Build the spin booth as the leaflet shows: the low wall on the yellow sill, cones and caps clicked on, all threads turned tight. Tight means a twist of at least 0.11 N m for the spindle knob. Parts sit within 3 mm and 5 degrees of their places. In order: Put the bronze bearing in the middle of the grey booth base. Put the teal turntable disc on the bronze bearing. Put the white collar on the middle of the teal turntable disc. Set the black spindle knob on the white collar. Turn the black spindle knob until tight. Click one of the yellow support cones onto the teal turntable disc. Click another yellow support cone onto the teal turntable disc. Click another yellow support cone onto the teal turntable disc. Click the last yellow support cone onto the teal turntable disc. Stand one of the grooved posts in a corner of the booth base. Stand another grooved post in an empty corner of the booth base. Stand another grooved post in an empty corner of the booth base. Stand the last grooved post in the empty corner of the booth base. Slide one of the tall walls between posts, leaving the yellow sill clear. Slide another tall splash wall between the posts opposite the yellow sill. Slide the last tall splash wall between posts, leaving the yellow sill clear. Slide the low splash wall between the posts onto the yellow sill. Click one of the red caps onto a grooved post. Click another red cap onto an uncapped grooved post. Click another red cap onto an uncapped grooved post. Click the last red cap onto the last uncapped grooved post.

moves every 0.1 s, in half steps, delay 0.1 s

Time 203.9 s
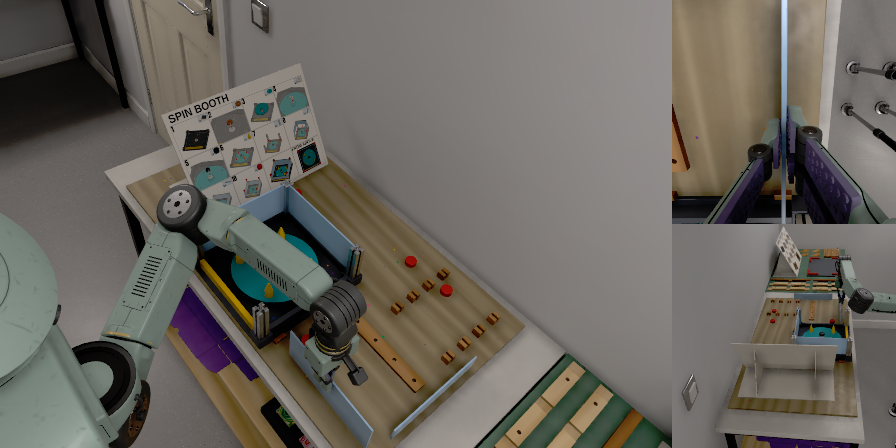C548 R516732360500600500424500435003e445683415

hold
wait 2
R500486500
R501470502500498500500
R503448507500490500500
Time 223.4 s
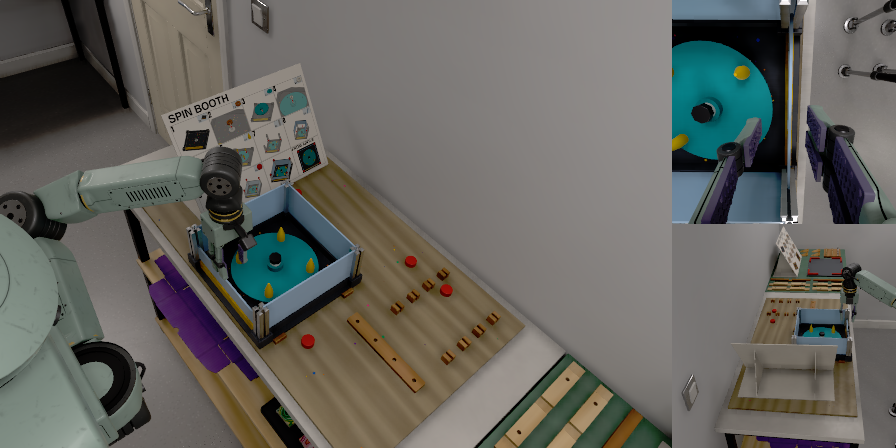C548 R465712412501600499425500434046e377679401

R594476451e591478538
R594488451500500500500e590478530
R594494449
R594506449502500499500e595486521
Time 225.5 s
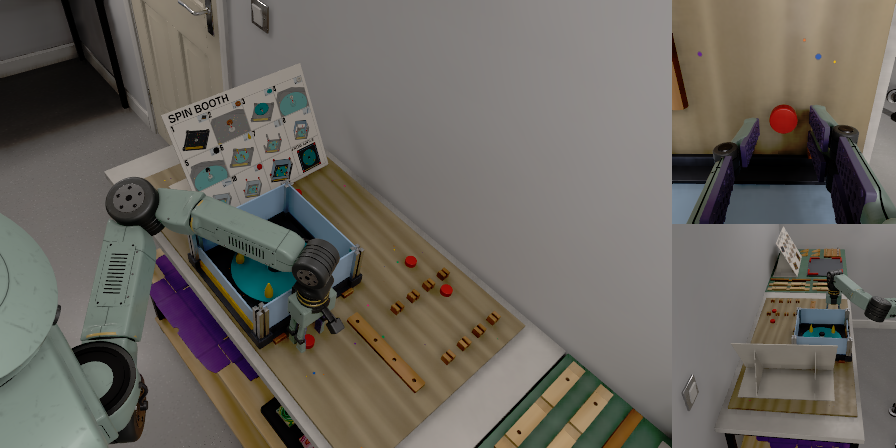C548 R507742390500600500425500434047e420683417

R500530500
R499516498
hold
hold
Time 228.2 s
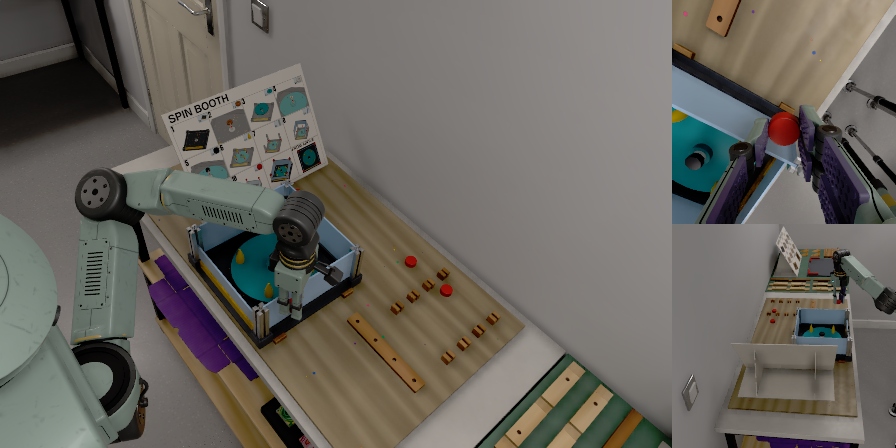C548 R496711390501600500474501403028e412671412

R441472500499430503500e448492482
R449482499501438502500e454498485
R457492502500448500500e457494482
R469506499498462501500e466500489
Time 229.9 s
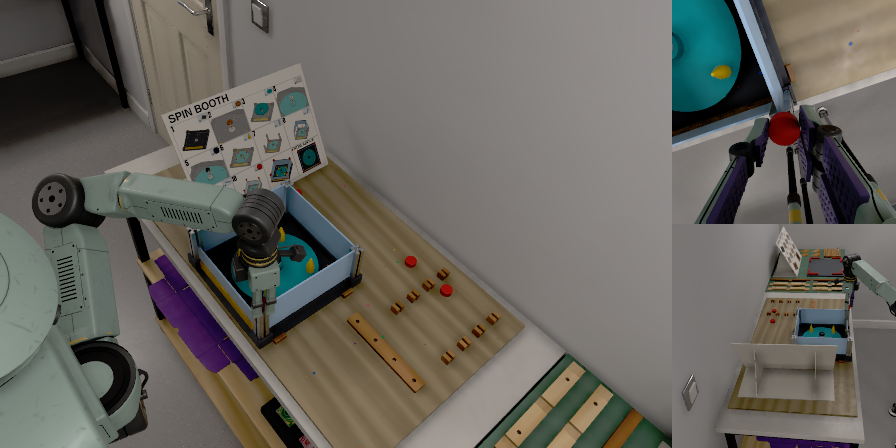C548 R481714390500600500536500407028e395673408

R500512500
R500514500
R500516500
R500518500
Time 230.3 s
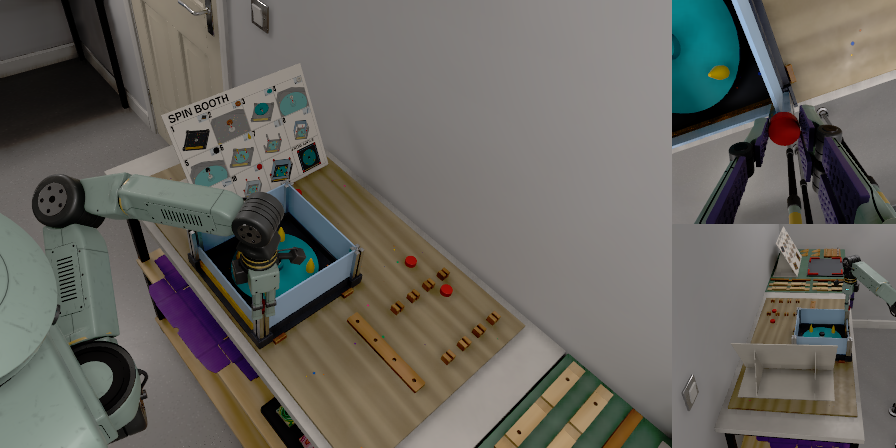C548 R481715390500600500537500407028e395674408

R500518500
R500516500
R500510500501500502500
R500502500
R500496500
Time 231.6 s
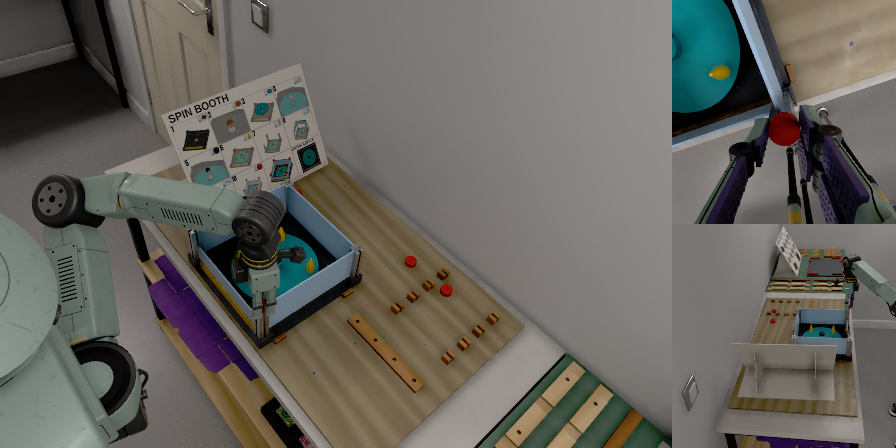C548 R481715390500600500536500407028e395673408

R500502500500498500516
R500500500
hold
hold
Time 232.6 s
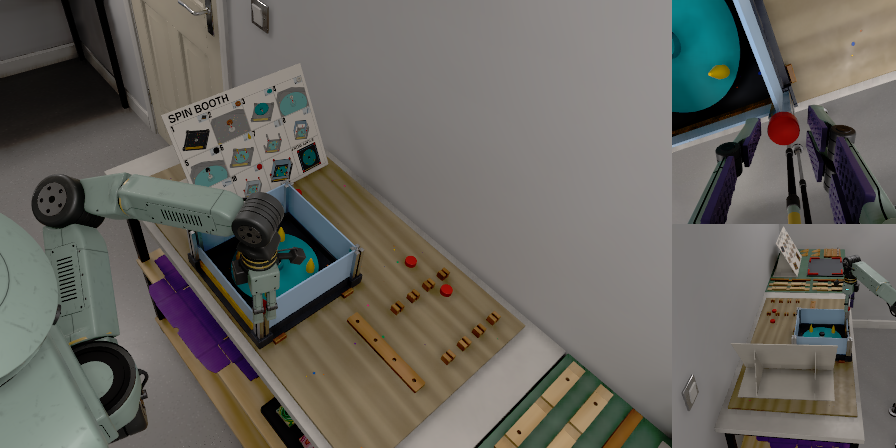C548 R481715390500600500537500407044e395673408

R506468499
R515476500
R535486500
R554494498e561500519
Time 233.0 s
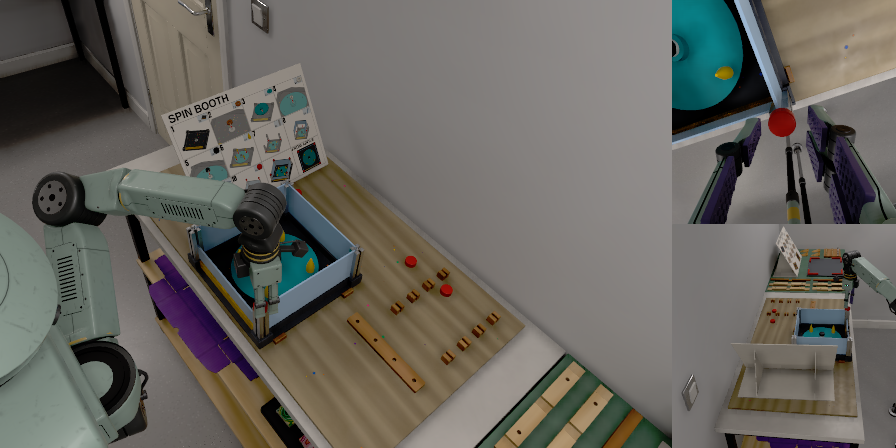C548 R483709390500600500537500407044e397671407

R562496496e573514526
R560496497e568508520
R545496497
R530498498
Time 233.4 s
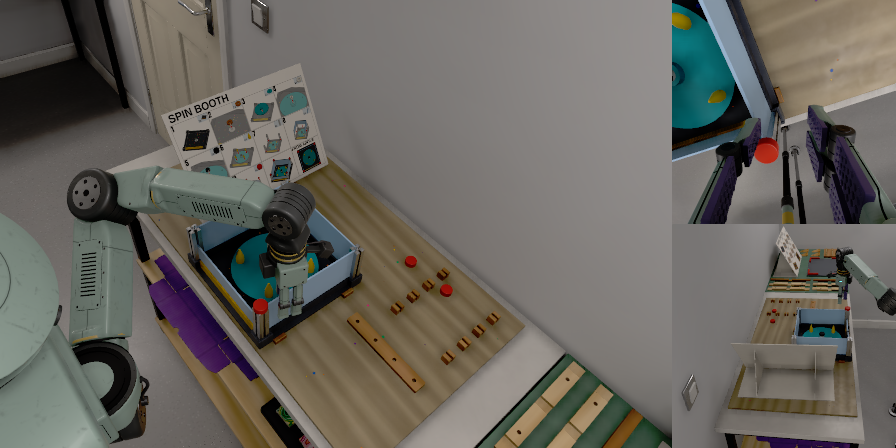C548 R495708389500600500537500407044e410671411

R515500500
hold
hold
hold
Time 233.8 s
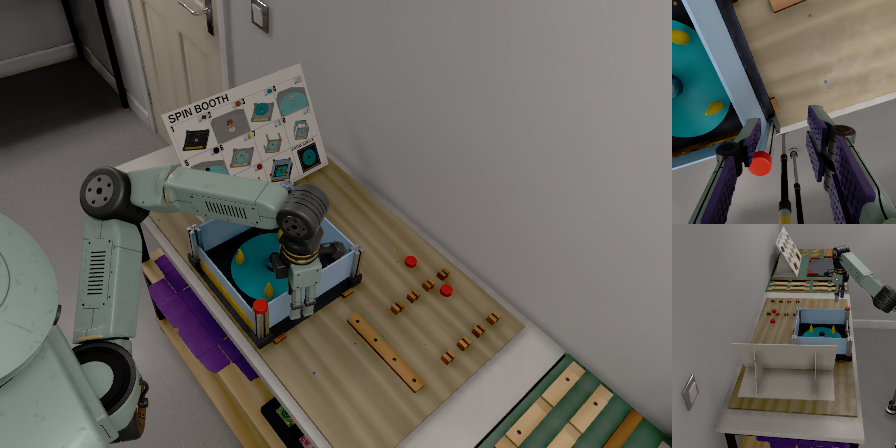C548 R499708389500600500537500407044e415670411

B503501504
B511501516
B523502532
B534503547
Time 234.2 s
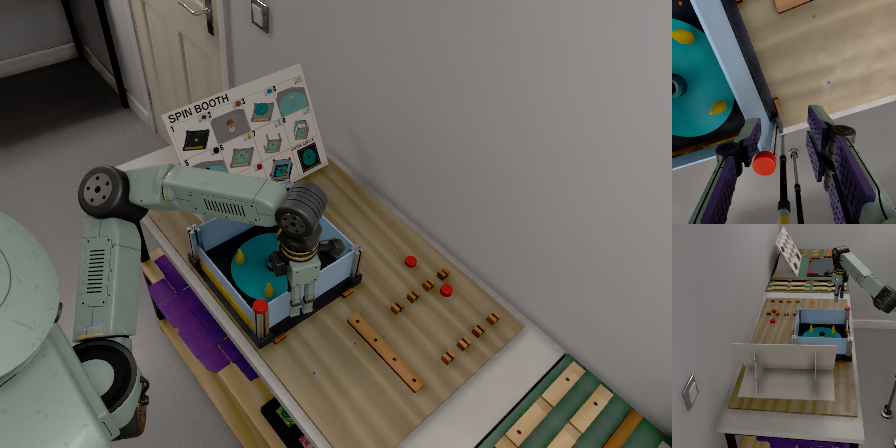C548 R498708392500600500539500408044e413670413

B542504558
B546505564
B546505565
B544505561
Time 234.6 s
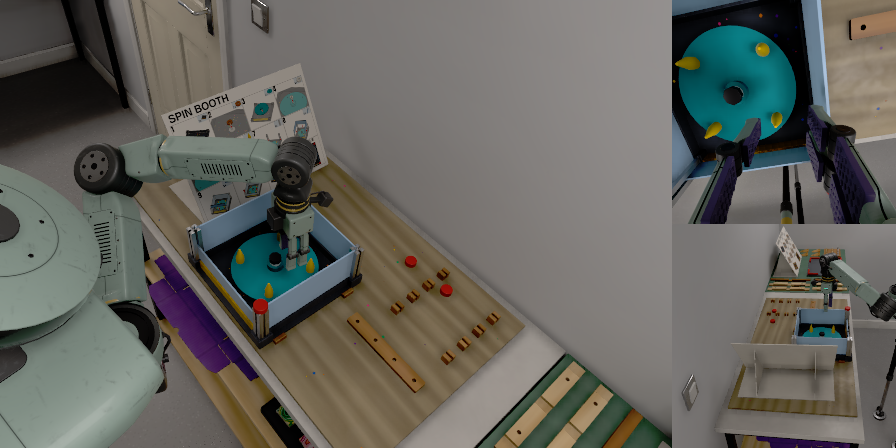C548 R492708423500600500553500415044e405670429

B538504553
R499500498 B528503540
B516502524
hold
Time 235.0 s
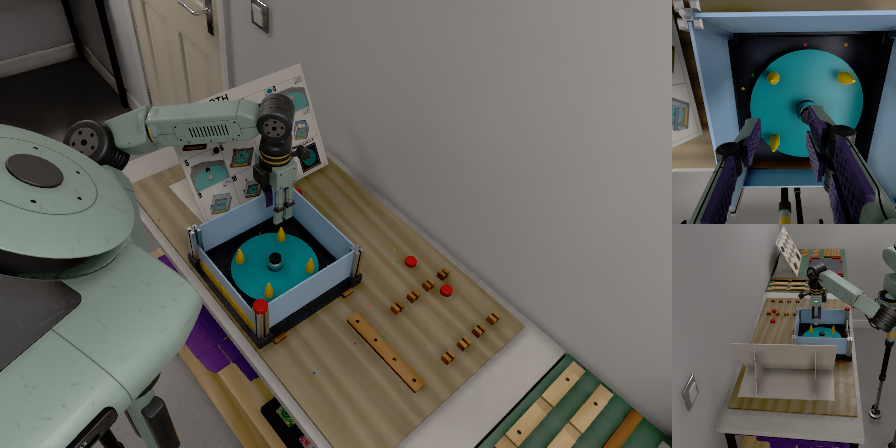C548 R481708451500600499566499425044e394670444

hold
hold
hold
hold
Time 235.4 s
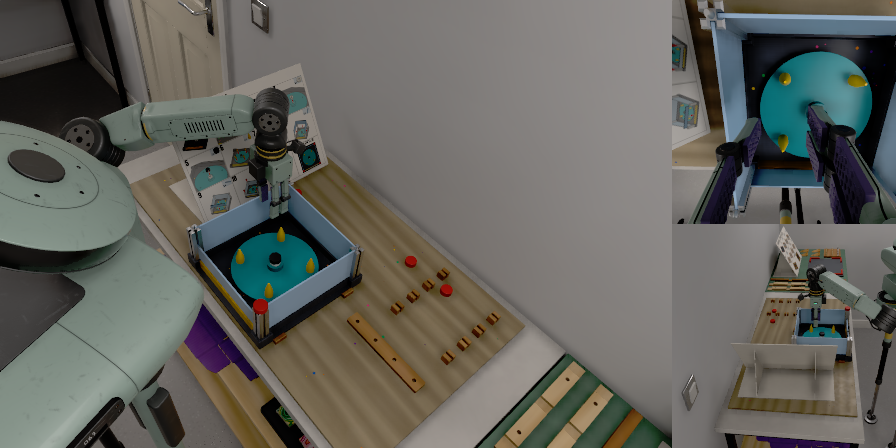C548 R480708453500600500567500426044e393670445

hold
hold
R507484501500500500503
R516470502
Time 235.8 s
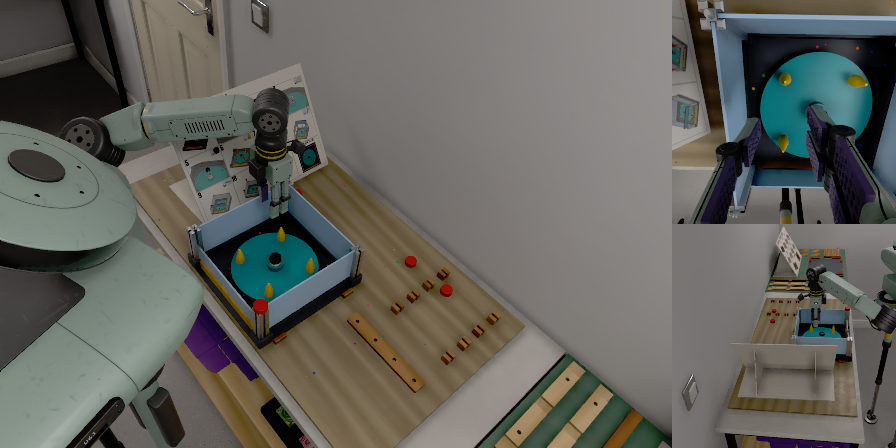C548 R480708453500600500567500426044e393670445

R541468504500502500500
R567480507e570498528
R588500511500502500500e589514541
R600518512e596514538
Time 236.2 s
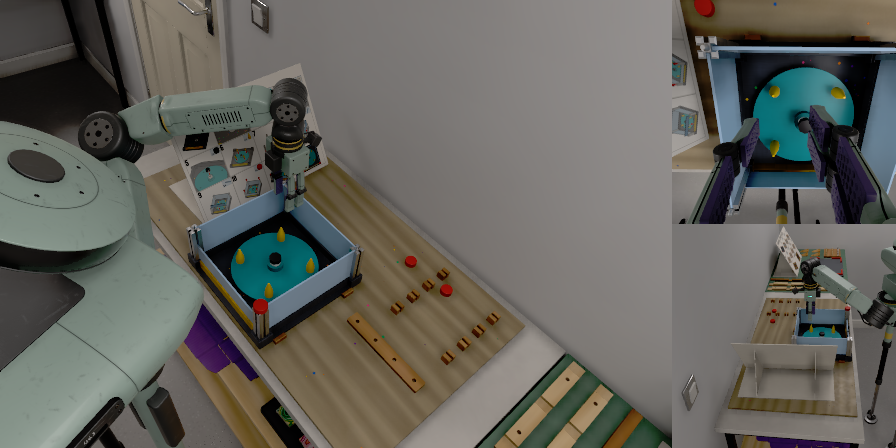C548 R490702454500600500567500425047e402668447

R602526512502502499500
R603530511
R601532510502502499500
R601534510501504497500
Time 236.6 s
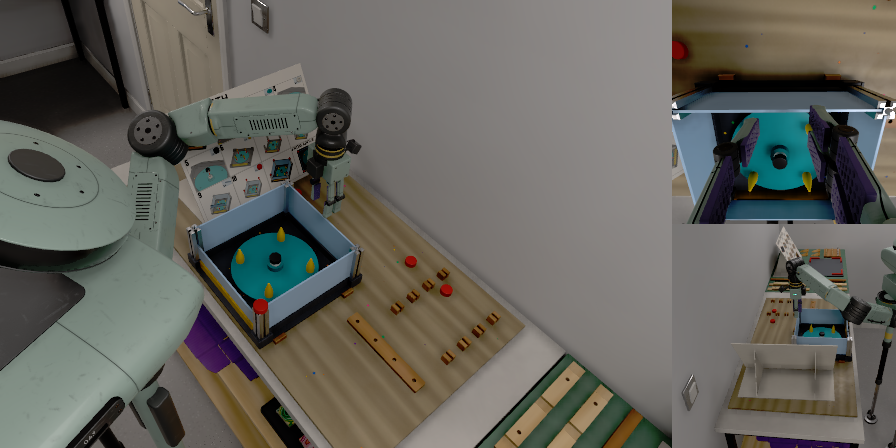C548 R512708457499600500566500425047e423670454

R600532503
R601532496
R603534489502502499500
R601534481502504499500
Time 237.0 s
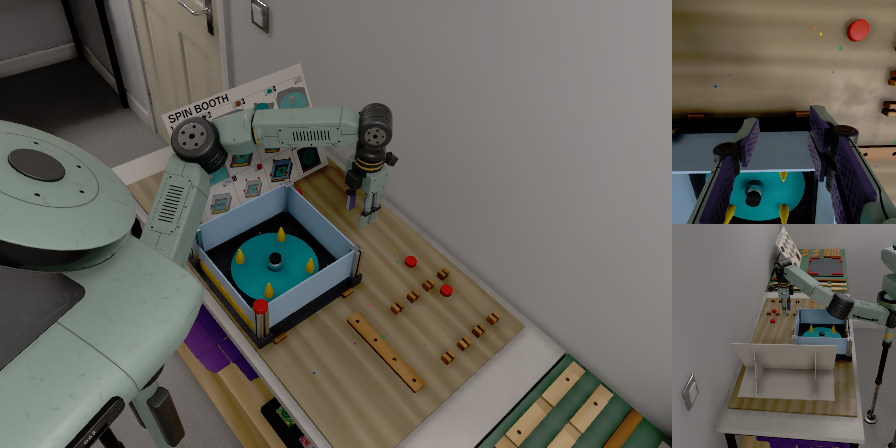C548 R534715456499600499564500423047e443673454

R598532474
R595532466501502497500
R596534459501502497500
R591534455501502497500
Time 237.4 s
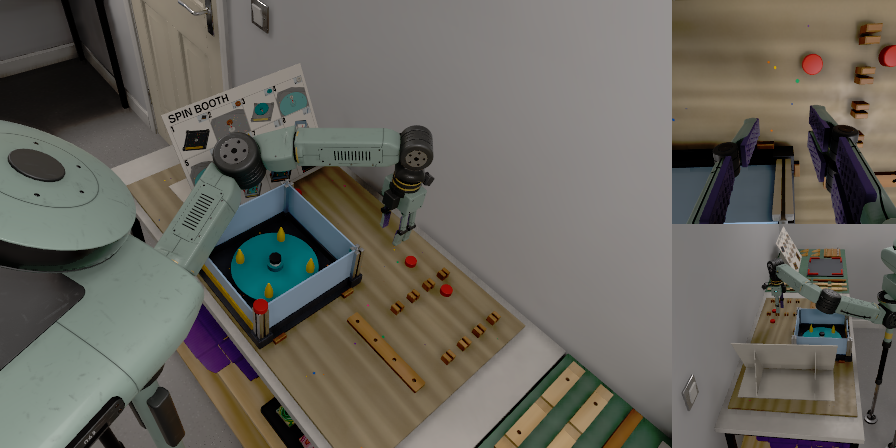C548 R555721450499600499563500422047e464677450

R589532454501502497500
R590532451501504497500
R589532454
R587532455502502499500
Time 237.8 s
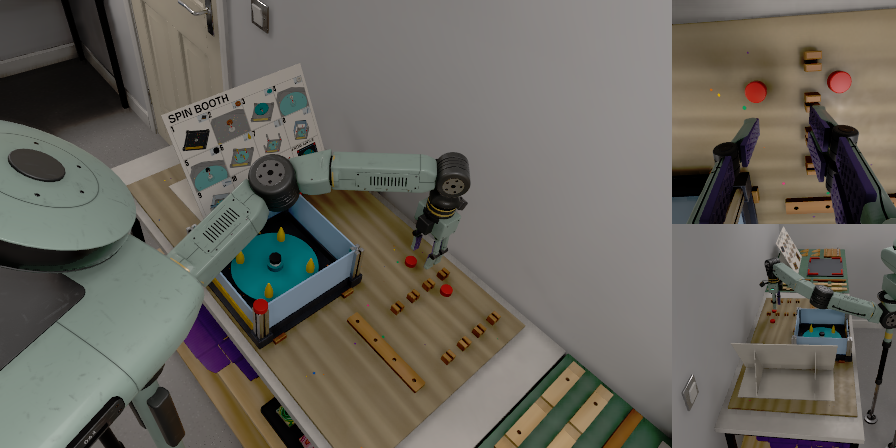C548 R574728439499600499561500421047e483682441

R574536460502502499500
R558538468
R537536484
R519528494
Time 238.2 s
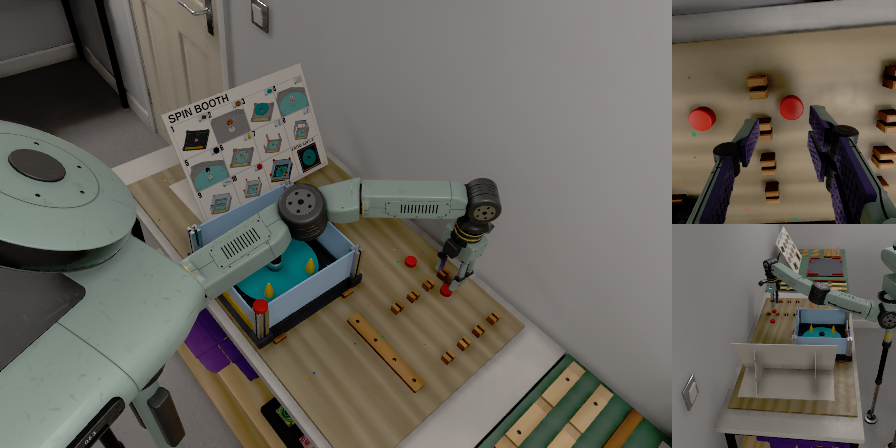C548 R588736431499600500560500420047e498688428

R508516499
R502506499
hold
hold
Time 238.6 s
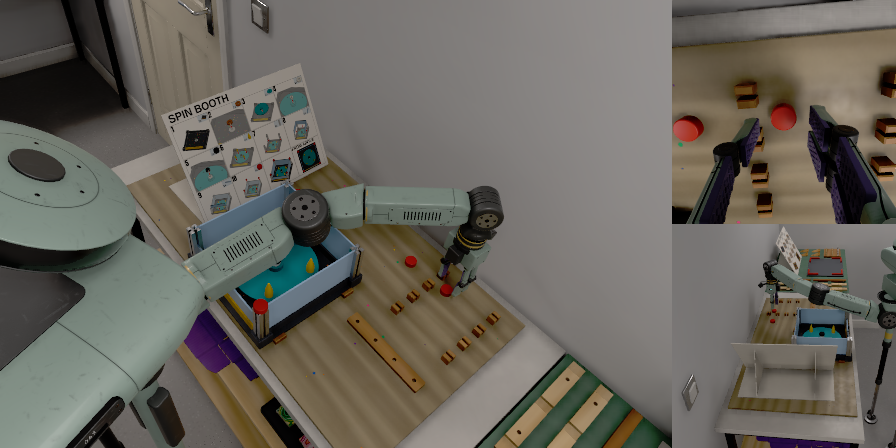C548 R590739431500600500560500420047e500690426

R498510501
R497522499499502498500
R497532499
R499534498
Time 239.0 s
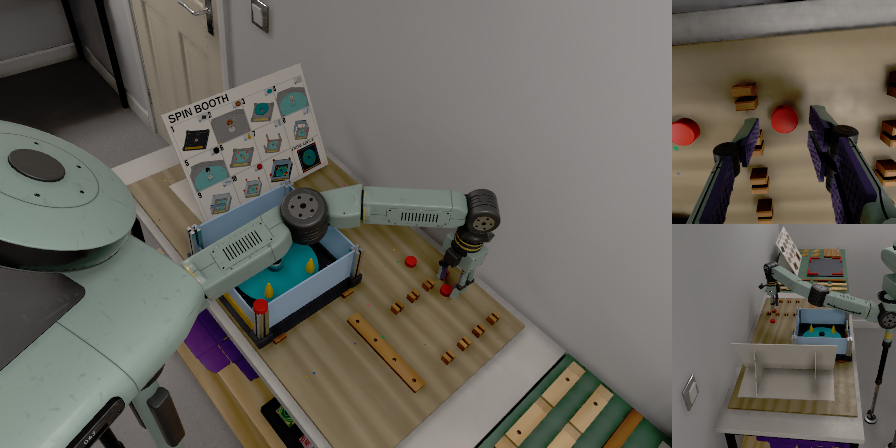C548 R589742431501600500559500420047e499691428

R500528500
R500520500
R500510500
hold
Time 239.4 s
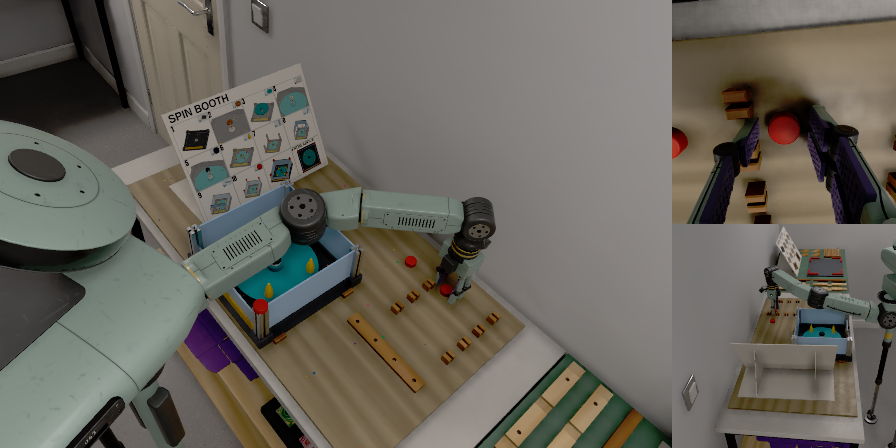C548 R589747431500600500559500420047e499693430

hold
hold
R500500500500500500471
hold
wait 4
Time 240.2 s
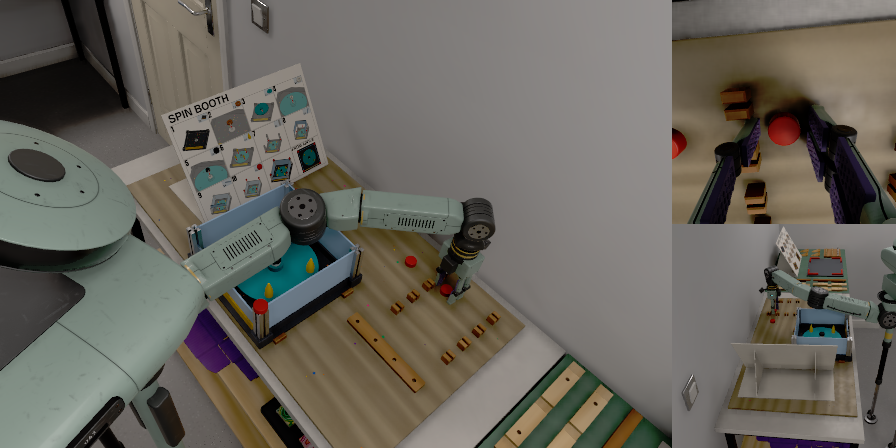C548 R589748431501600500559500420042e499694430

hold
hold
hold
hold
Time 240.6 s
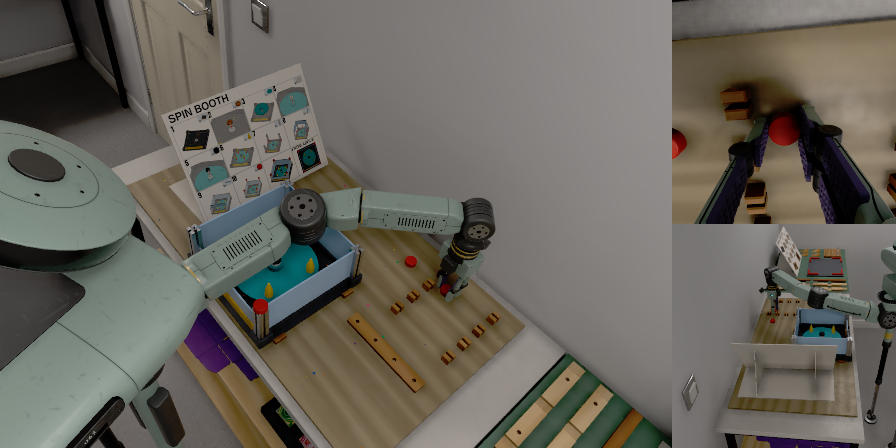C548 R589748431501600500559500420028e499694430

hold
hold
R500486500
R500472500
R499458498
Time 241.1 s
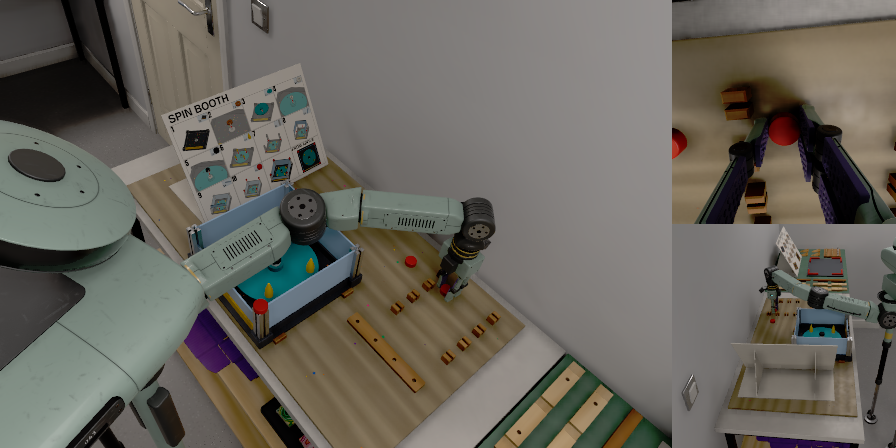C548 R589747431500600500559500420028e499693430

R497452499
R481456502501504502500
R460462503501510502500
R438460504500516500500e439462549
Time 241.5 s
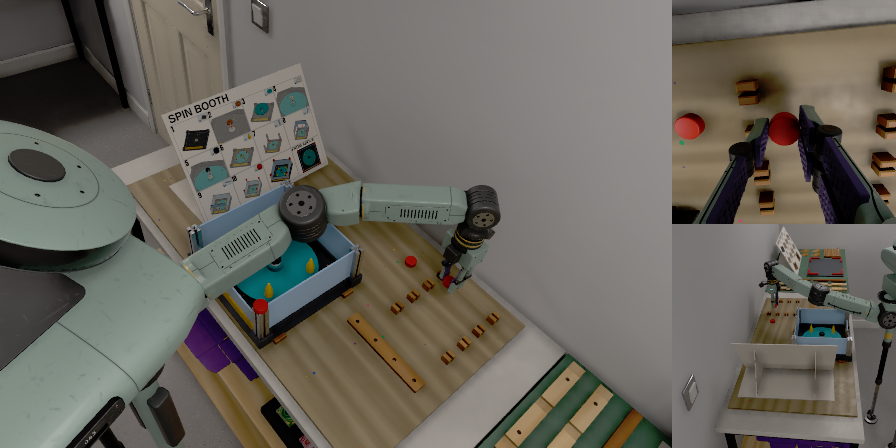C548 R588737431500600500559500419028e498689429

R423452504498520501500e425458553
R414448503498522501500e420458551
R412448504498522501500
R410446505499522503500
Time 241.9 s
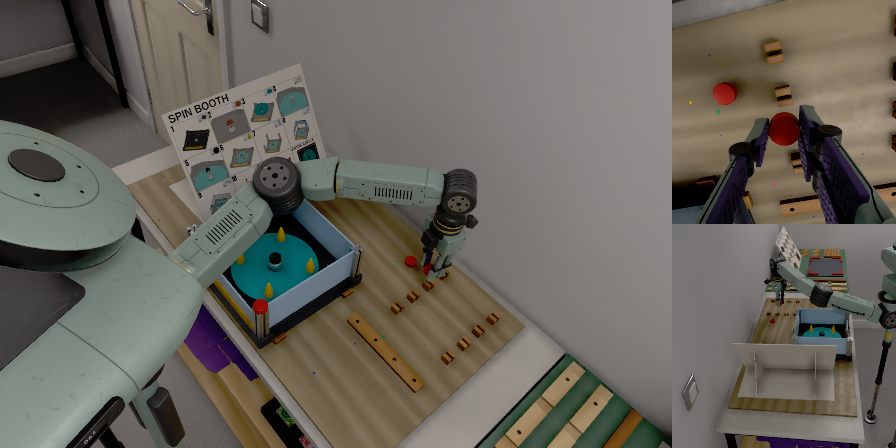C548 R573728431501600501547500412028e483680440

R410446505499522503500
R412448504499522503500
R414448503496522502500
R414448503497522503500
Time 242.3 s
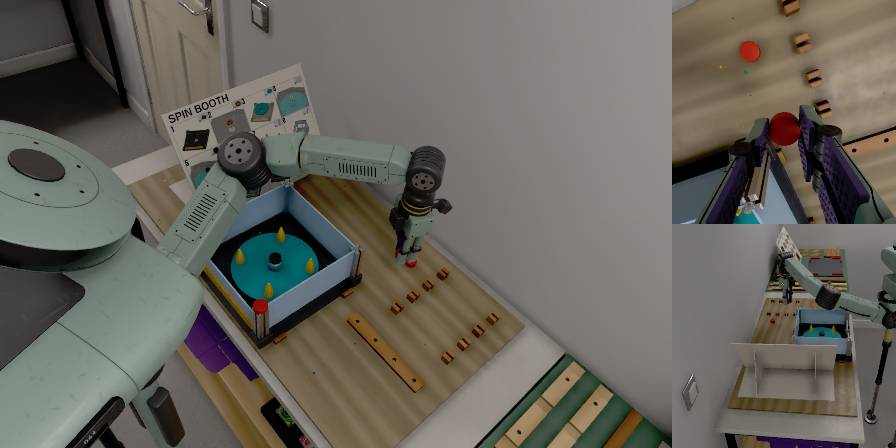C548 R554716433501600501532500405028e466673447

R418452504499522503500
R429464503499518503500
R443478504498514501500
R460498503498510501500
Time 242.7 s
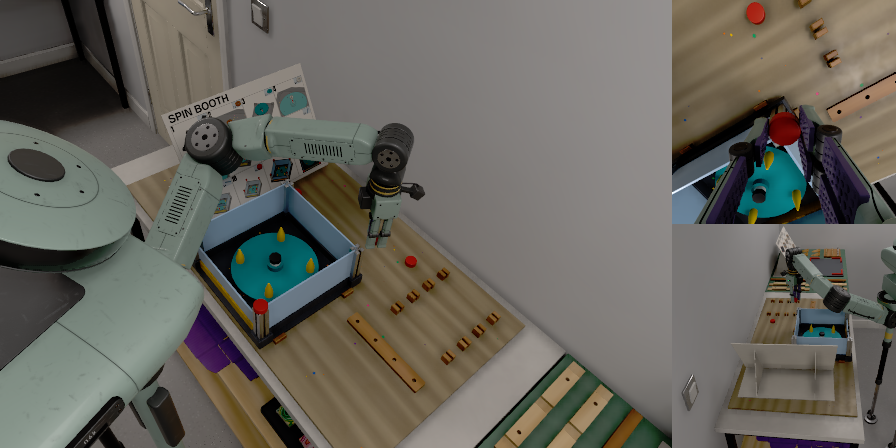C548 R537706433501600500517500401028e450669451

R478512501499508503500
R491512500
hold
hold
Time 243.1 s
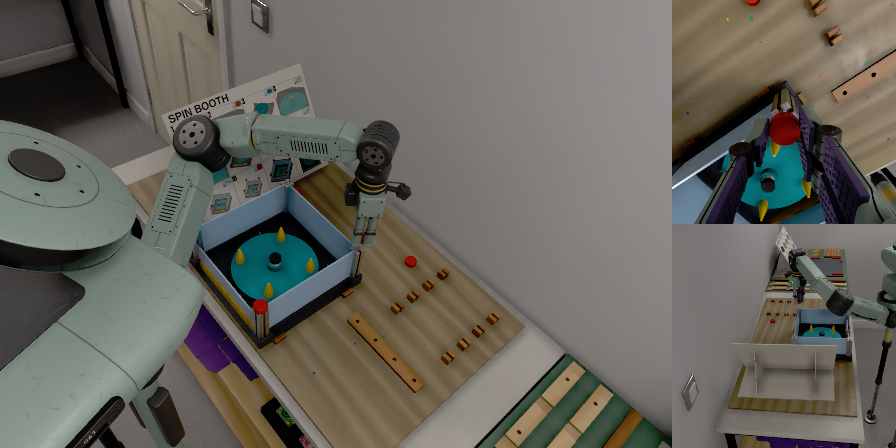C548 R531707434500600499511499401028e445670452

hold
R500512500
R500522500
R500524500
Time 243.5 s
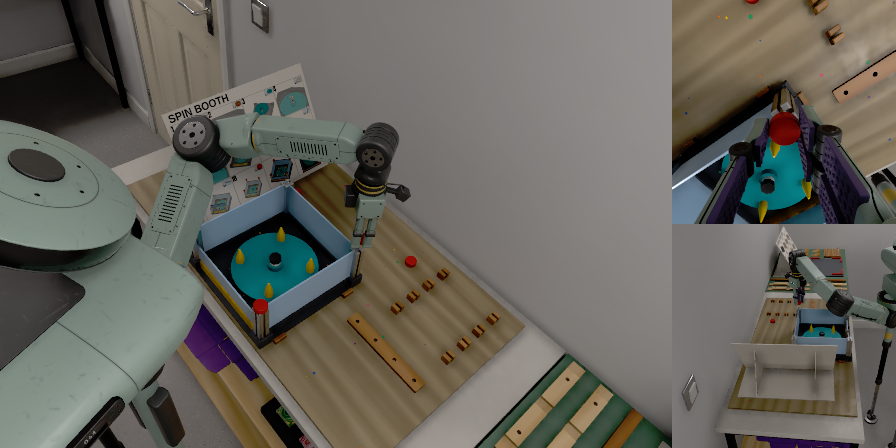C548 R531709434500600499511499401028e445670453

R500522500
R500518500
R500514500
R499512498
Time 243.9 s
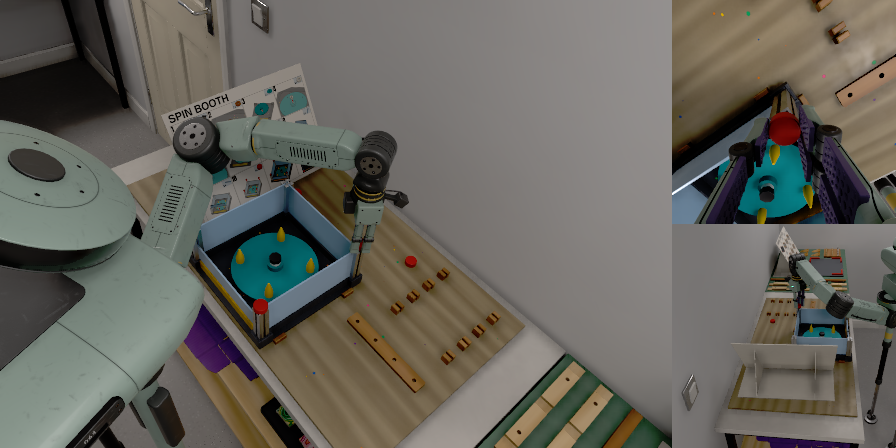C548 R531713434500600499511499401028e445672454

R499512498
R500512500
R500512500
R500514500
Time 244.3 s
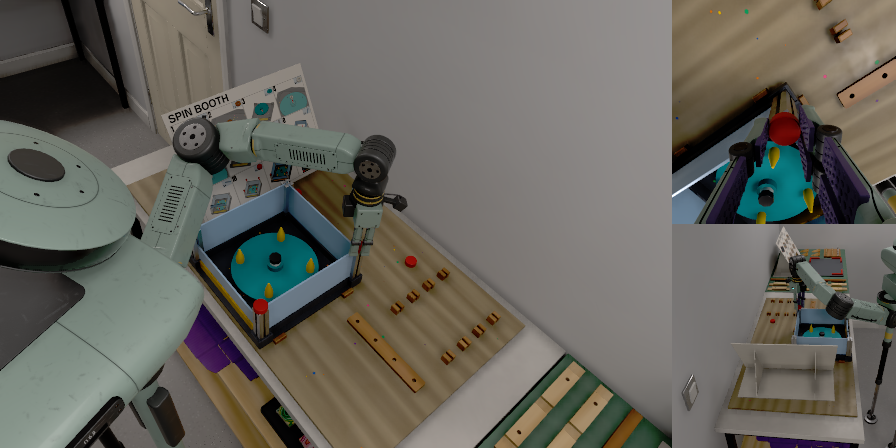C548 R530715434500600499511499401028e444673454

R501518502500500500500
hold
hold
R500510500
R500502500
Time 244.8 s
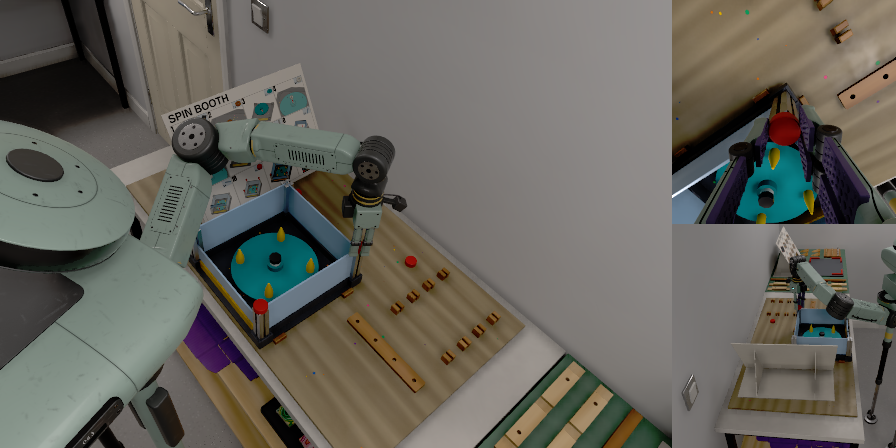C548 R530715434501600500511500401028e444673454

R500494500
R500490500
R500490500
hold
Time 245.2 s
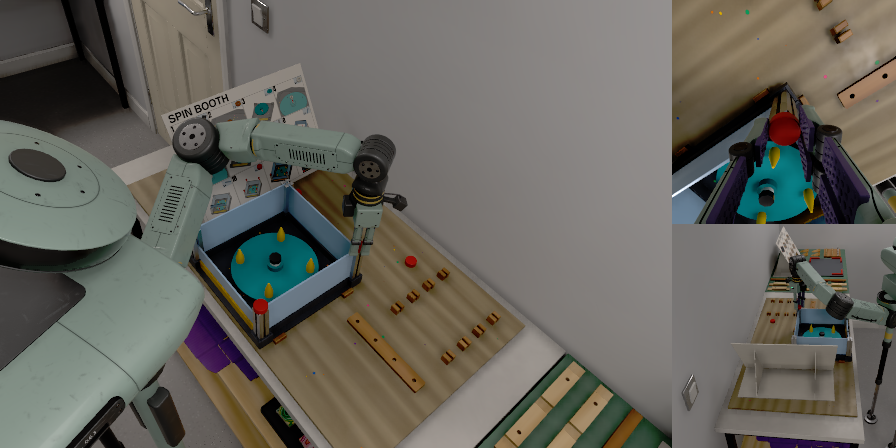C548 R530715434500600500511500401028e444673454

hold
hold
R500502500
R500506500
R500506500
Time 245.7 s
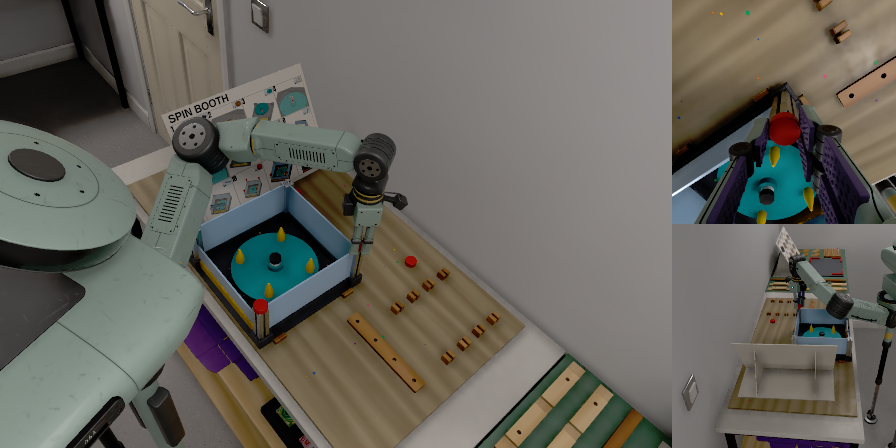C548 R531714434500600500511500401028e444672454

R500502500500500500515
hold
hold
hold
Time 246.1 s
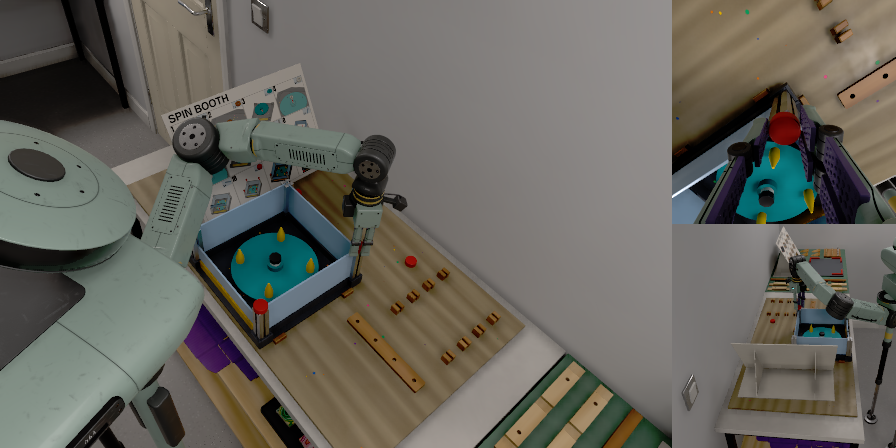C548 R531715434500600500511500401032e444673454

hold
hold
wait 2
R500480500
R501458502500500500503
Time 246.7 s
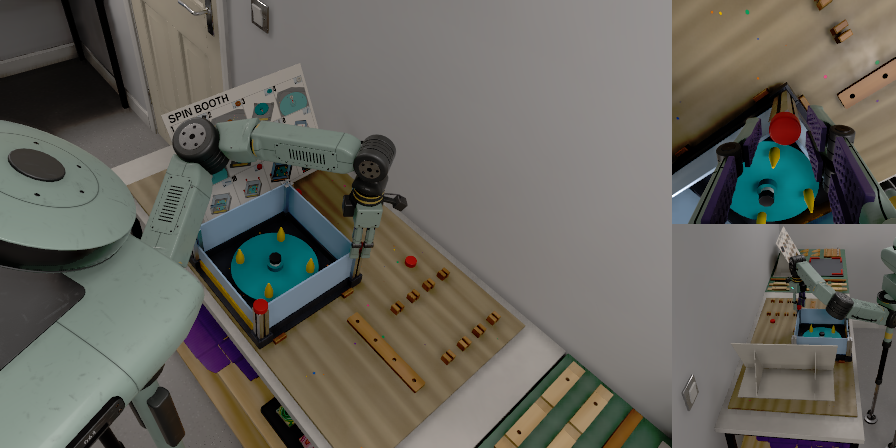C548 R531715434500600500511500401043e444673454

R499444512500502500500
R497450528500506500500
R493466558500510500500
R492490585500514500500
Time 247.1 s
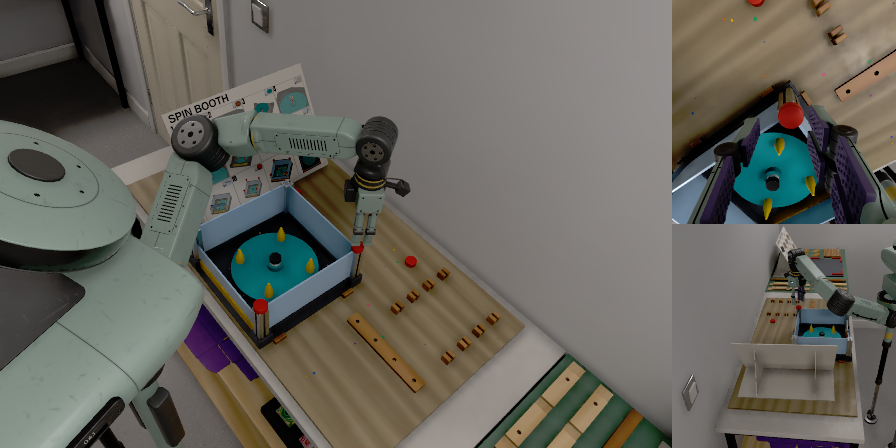C548 R530705437501600499509499400046e445669452

R489512603500516500500
R488526606500518500500
R482532607503518501500
R473534606503518501500
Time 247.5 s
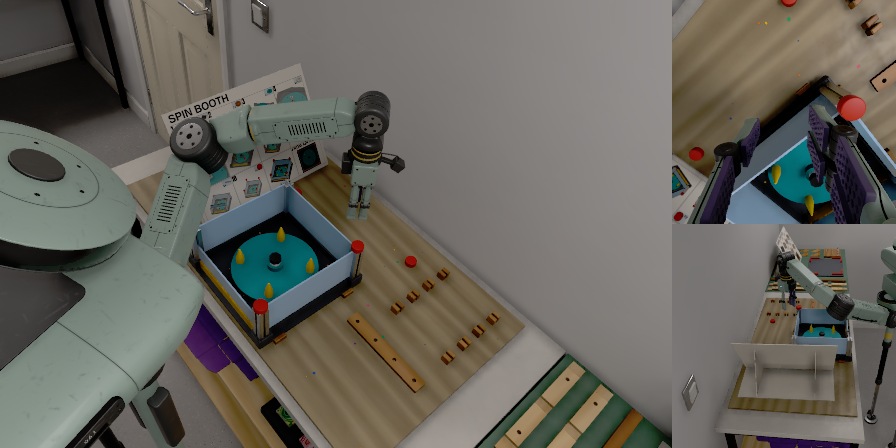C548 R528706457501600499498499400046e442674455

R461534599502518499500
R450534595502518499500
R438536587502518499500
R430534579502518499500
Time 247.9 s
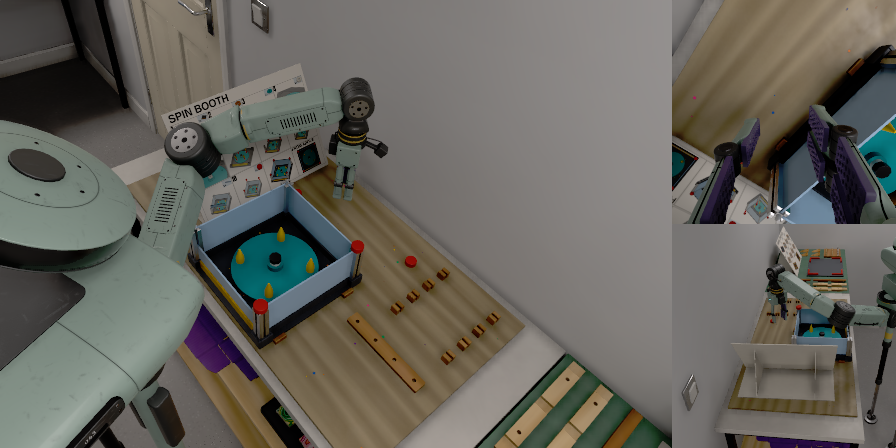C548 R521713479500600499484499401046e437680459

R422536574500518500500
R418538567501518502500
R421550559501518502500e439520501
R430560553502516499500e443516499
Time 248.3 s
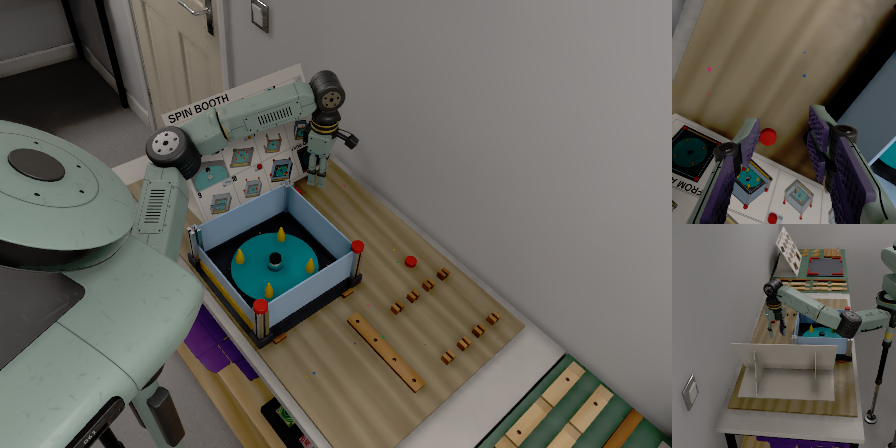C548 R505721495501600499471499404046e425686461

R446568542500512500500e453522499
R466566526500508500500
R482556514501506502500
R494540505
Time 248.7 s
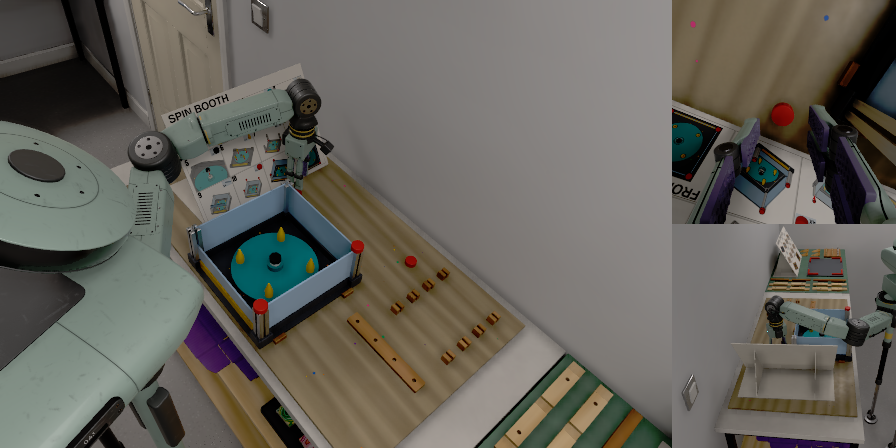C548 R493735504501600499462500408046e415691461

R498520501
hold
hold
hold
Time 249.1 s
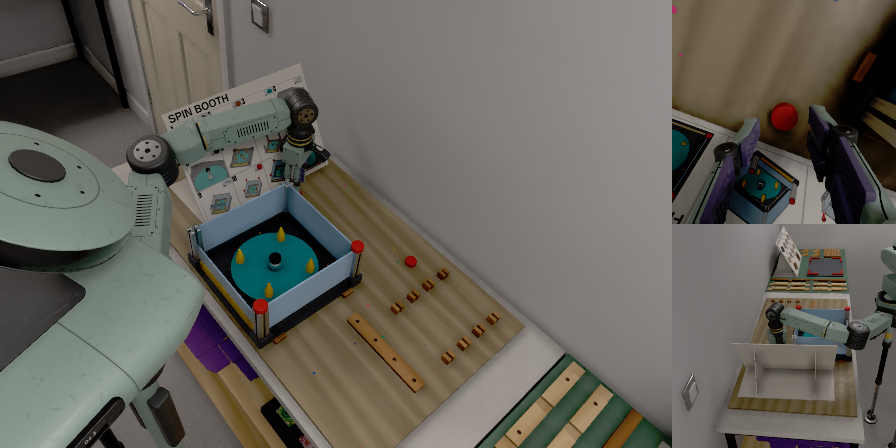C548 R492740505500600500461500408046e414693461

R502516499
R502532499
R500538500
R500528500
